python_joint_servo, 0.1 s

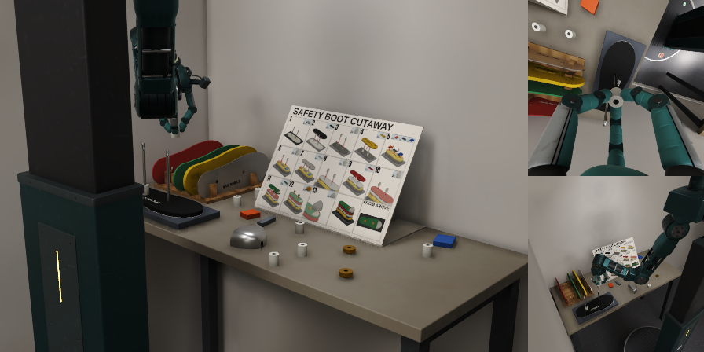R joints -54 17 106 -38 -104 -127, 365 278 296, -2 -1 -100, -96 27 1, 16, tips 0 -16 152, 14 8 152, -14 8 152. Torso joints 838. Base. Camera -824 -1047 662, 73 63 -27, 65 -76 0
arm.servo_j([-0.934, 0.296, 1.843, -0.659, -1.810, -2.211])
arm.gripper.move(0.016)
arm.move_thumb(0.000, -0.016, 0.152)
arm.move_index(0.014, 0.008, 0.152)
arm.move_middle(-0.014, 0.008, 0.152)
torso.move(0.838)
base.move(0.000, 0.000, 0.000)

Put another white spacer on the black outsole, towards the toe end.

arm.servo_j([-0.983, 0.303, 1.834, -0.645, -1.774, -2.227])
arm.gripper.move(0.001)
arm.move_thumb(0.000, -0.006, 0.147)
arm.move_index(0.002, 0.000, 0.146)
arm.move_middle(-0.001, 0.000, 0.145)
